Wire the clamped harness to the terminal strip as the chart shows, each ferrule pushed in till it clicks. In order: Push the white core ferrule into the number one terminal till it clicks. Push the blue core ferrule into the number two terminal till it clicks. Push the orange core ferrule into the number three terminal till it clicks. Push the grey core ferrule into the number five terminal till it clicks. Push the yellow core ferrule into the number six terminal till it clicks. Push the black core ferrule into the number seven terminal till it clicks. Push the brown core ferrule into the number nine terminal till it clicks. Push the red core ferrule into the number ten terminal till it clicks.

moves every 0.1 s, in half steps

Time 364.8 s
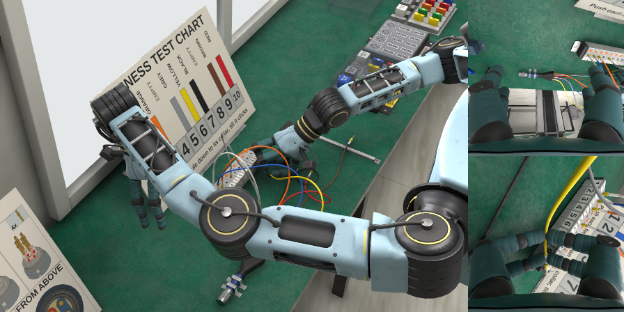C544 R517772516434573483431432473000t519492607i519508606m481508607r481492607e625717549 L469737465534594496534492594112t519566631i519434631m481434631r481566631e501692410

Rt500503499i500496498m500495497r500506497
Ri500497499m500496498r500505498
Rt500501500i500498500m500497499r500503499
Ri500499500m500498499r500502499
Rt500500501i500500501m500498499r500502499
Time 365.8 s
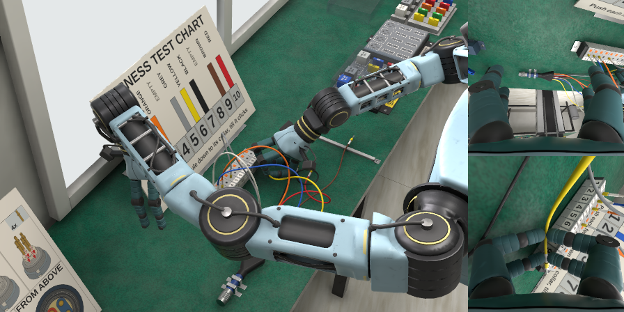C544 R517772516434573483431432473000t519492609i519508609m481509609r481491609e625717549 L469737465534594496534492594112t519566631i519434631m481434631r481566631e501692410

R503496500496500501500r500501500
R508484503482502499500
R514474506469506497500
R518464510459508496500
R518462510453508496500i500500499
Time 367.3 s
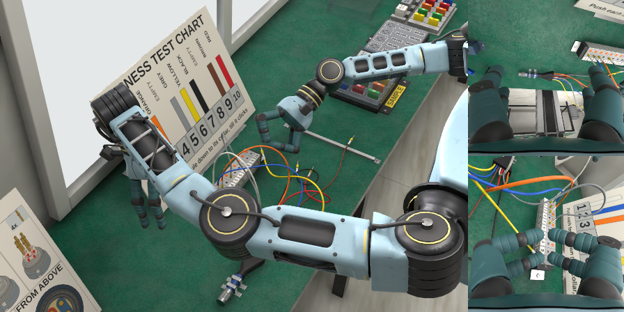C544 R518755519433546441427445540003t519490609i519510609m481510609r481490609e630714551 L469737465534594496534492594112t519566631i519434631m481434631r481566631e501692410

R480480497453510496500
R477482497453510496500
R477484494451510496500
R475488491451510496500
R472492489453510496500
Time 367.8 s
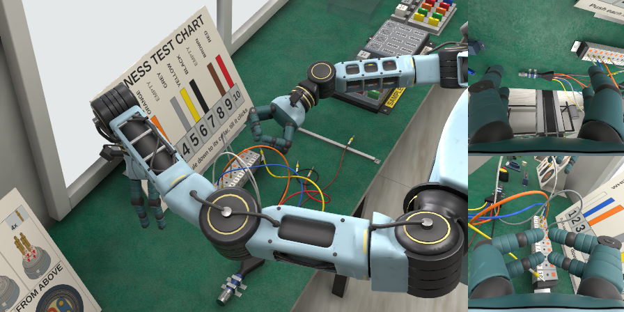C544 R513752518430527433429465561003t519490609i519510609m481510609r481490609e626720547 L469737465534594496534492594112t519566631i519434631m481434631r481566631e501692410

R470496484453510496500
R468500481453510496500
R465504479453510496500
R459510473456510496500
R455514466459508496500e454546447
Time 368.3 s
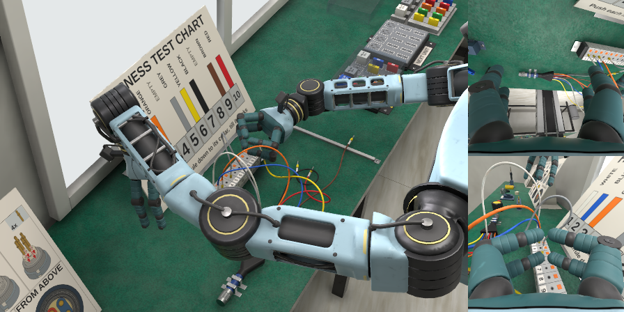C544 R505752514427507432432489572003t519490609i519510609m481510609r481490609e620728540 L469737465534594496534492594112t519566631i519434631m481434631r481566631e501692410

R455518463469508497500e452544443
R459520464477506497500e456536447
R473514476e469522463
hold
hold
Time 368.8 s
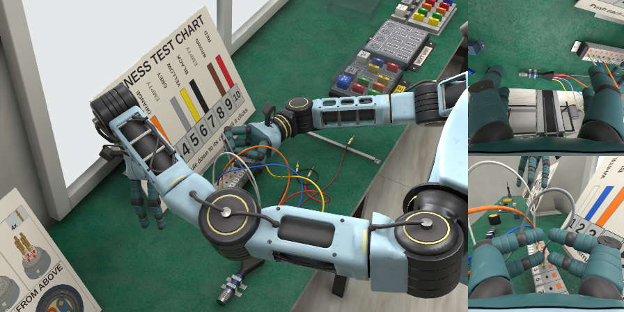C544 R499755509425500434434500575003t519490609i519510609m481510609r481490609e613735531 L469737465534594496534492594112t519566631i519434631m481434631r481566631e501692410

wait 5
R503498500
hold
hold
hold
R525486517511498503500t500496500i500504500m500504500r500496500
R548474534524494504500
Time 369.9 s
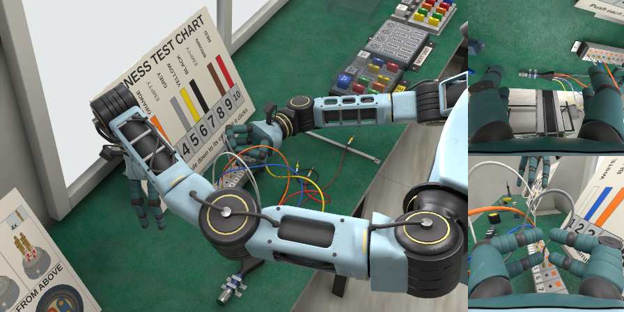C544 R501754511425502434434497575007t519488609i519512609m481511609r481488610e614734532 L469737465534594496534492594112t519566631i519434631m481434631r481566631e501691410

R559472540537492503500
R555480533544490504500m500502500
R547488524547490504500
R540494517548490506500
R534498514548490506500
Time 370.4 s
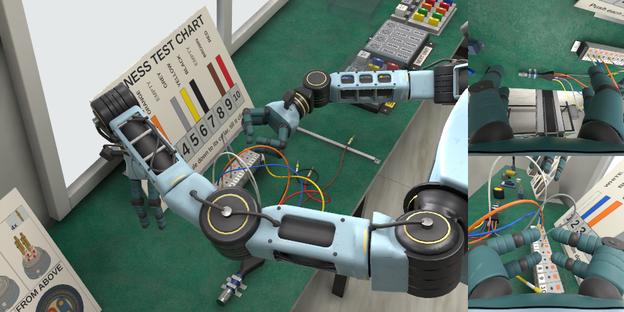C544 R511751517429520433430473566011t519486609i519514609m481514609r481486610e624728541 L469737465534594496534492594112t519566631i519434631m481434631r481566631e501691410

R532502510548490506500
R530506507549490504500
R528508506549488504500e517464528
R525510503549488504500e515464527
R524512502551490506500
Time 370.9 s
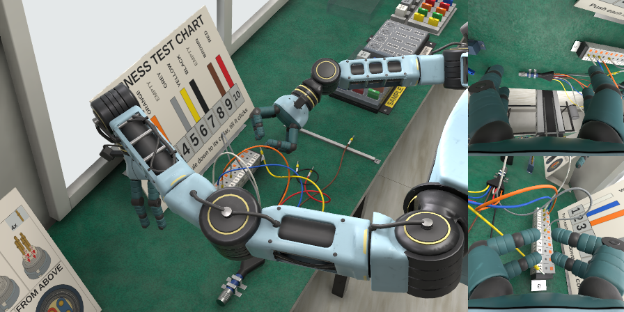C544 R516753518432538437428452550011t519486609i519514609m481514609r481486610e629721547 L469737465534594496534492594112t519566631i519434631m481434631r481566631e501692410

R524514499549490504500
R523514497549490504500
R521516496548490506500
R520516494548490506500
R517518494549490504500
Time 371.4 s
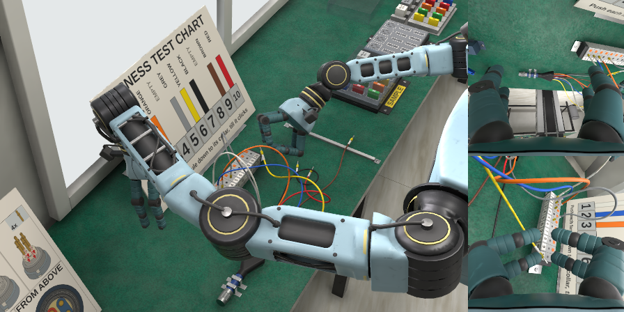C544 R520757518434557451427435523011t519486609i519514609m481514609r481486610e632715550 L469737465534594496534492594112t519566631i519434631m481434631r481566631e501692410

R514520494549490504500
R513520496549490504500
R511522494549490504500
R507524493549490504500
R500526492551490506500
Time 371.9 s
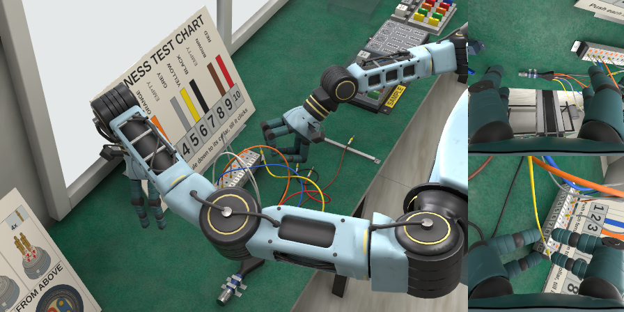C544 R522763518435569468429430494011t519486609i519514609m481514609r481486610e633713551 L469737465534594496534492594112t519566631i519434631m481434631r481566631e501692410

R496528490549490507500
R493528490547492504500
R494520494534494503500
hold
hold
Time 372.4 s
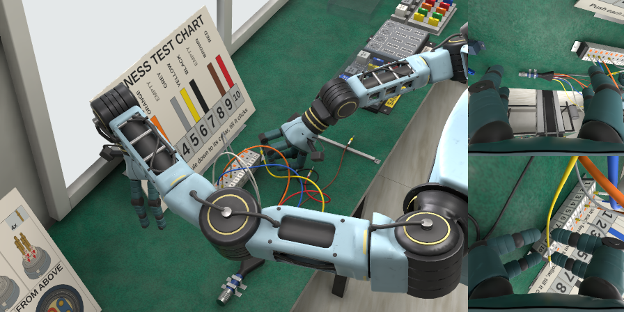C544 R521767517434573482432432473011t519486609i519514609m481514609r481486610e630716550 L469737465534594496534492594112t519566631i519434631m481434631r481566631e501692410

hold
hold
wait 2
R493504499504496501500
R484508499506494503500
R480512497506494503500
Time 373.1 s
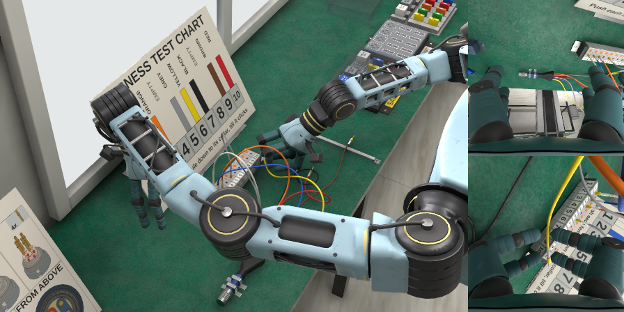C544 R520768517434573483433432470011t519486609i519514609m481514609r481486610e629716550 L469737465534594496534492594112t519566631i519434631m481434631r481566631e501692410

R482512496
hold
R496504496
hold
R501500499
hold
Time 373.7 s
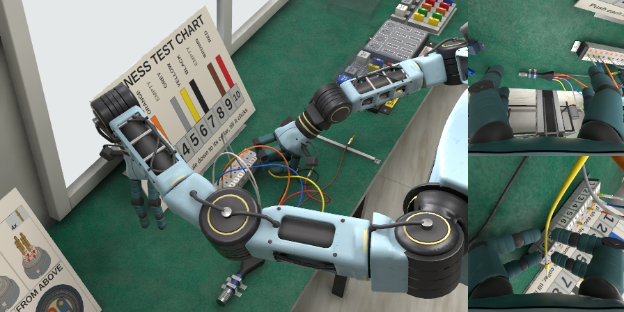C544 R518770517434573483434432469011t519486609i519514609m481514609r481486610e626718549 L469737465534594496534492594112t519566631i519434631m481434631r481566631e501692410

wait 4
Rt500505500i500495500m500495500r500506500
hold
Rt500505500i500495500m500495500
Rt500505500i500495500m500495500r500506500
Rt500505500i500495500m500499500r500501500
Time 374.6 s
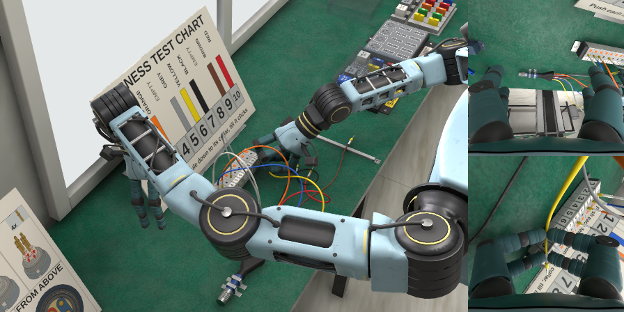C544 R518770517434573483434432469000t519493610i519508610m481509610r481492611e626718549 L469737465534594496534492594112t519566631i519434631m481434631r481566631e501692410

Rt500504497i500494496m500494496r500507495
Rt500510490i500484486m500483486r500517485
Rt500515484i500478476m500477476r500523475
Rt500516484i500478475m500477474r500523474
Rt500515485m500478475
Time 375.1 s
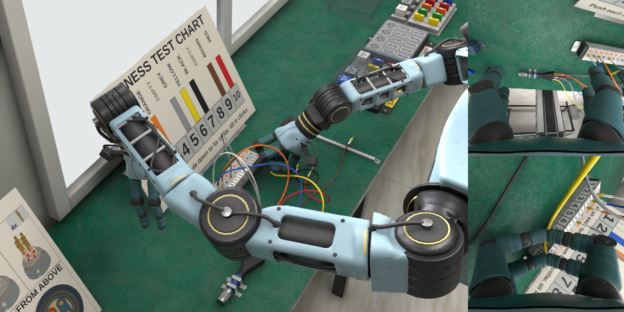C544 R518770517434573483434432469000t519495608i519506608m481504607r481496607e626718549 L469737465534594496534492594112t519566631i519434631m481434631r481566631e501692410

Rt500513488i500480480m500482482r500518481
Rt500512490i500482483m500484485r500516484
Rt500510491i500484485m500486487r500514486
Rt500509493i500486488m500488490r500512489
R501498499497502500500t500507495i500489491m500491493r500510492
R506490500484504499500t500505497i500491494m500493495r500507495
R508480503470506496500t500504498i500494496m500496497r500504497
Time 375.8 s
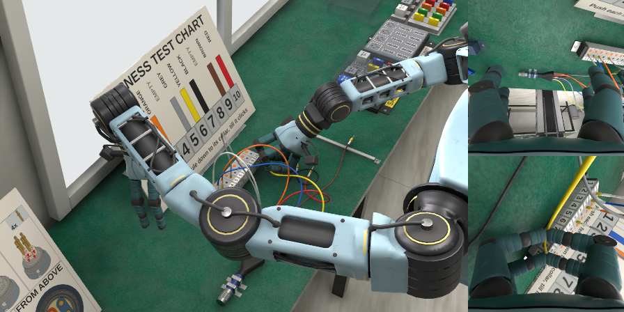C544 R518769517434572480433431472000t519495609i519506609m481505608r481496608e627718549 L469737465534594496534492594112t519566631i519434631m481434631r481566631e501692410

R513470507459508496500t500503498i500496497m500498498r500503498
R513466507455510494500i500495497
R513466507452510494500i500494496m500497498r500504497
R508466506452510494500t500504497m500496497r500505497
R506468506451510496500i500493495m500495497r500505496
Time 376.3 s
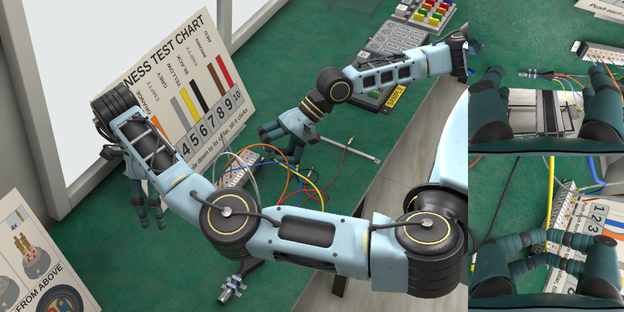C544 R520763518435566463429430500000t519494609i519507609m481505608r481496608e630714551 L469737465534594496534492594112t519566631i519434631m481434631r481566631e501692410

R500470503451510496500t500505496i500492494m500495496r500506495
R497472503452510494500m500494496
R494472503452508494500t500506496i500491494r500507495
R490474501452508497500t500506495i500491493m500493495r500508494
R487474501452510497500i500490493
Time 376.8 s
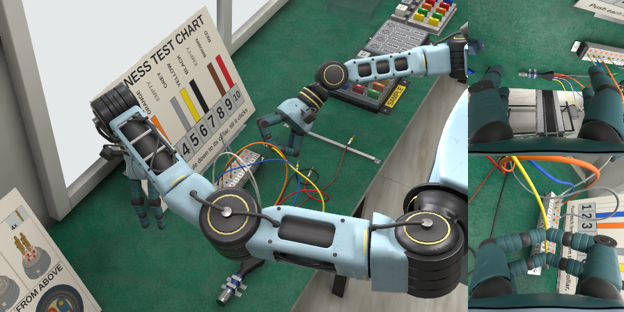C544 R519757518434553447427437527000t519494609i519507609m481505608r481496608e631715550 L469737465534594496534492594112t519566631i519434631m481434631r481566631e501692410

R486478500451510496500t500507495i500490492m500492494r500509493
R486478500452510494500t500507494i500489491m500491493r500509492
R484482499452510494500t500506495i500490493m500493495r500508494e483522486
R483482497452510494500t500504497i500493495m500496497r500505496e482522484
R482486496452510494500t500503498i500495497m500498499r500503498e479526482
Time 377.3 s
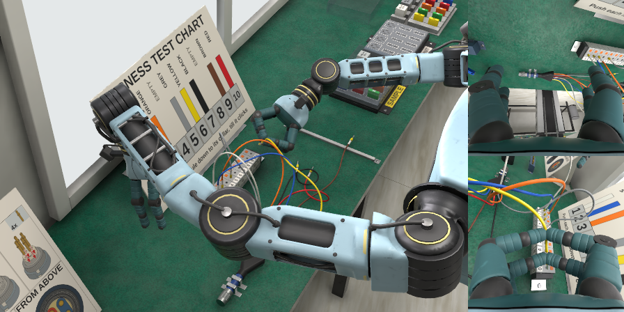C544 R515753518432536436427454551000t519494610i519507609m481505608r481496609e629720547 L469737465534594496534492594112t519566631i519434631m481434631r481566631e501692410

R480488494452510494500e479530479
R479492493453510496500e476532476
R476494490452510497500m500497498e476534473
R475500486451510496500r500504497
R473502484452510494500t500505496i500494495m500496497
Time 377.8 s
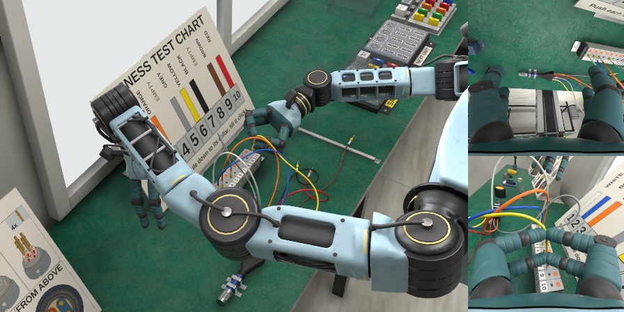C544 R511751517429518432430475566000t519493610i519507610m481505608r481496609e624726543 L469737465534594496534492594112t519566631i519434631m481434631r481566631e501692410

R468508479453510493500i500493495m500495497r500505496
R462512473456510496500m500495496r500506495
R456516467465508496500t500506496i500492494m500494496
R458518466475506497500t500506495i500491493m500494495r500507494
R470514473t500507495m500493495
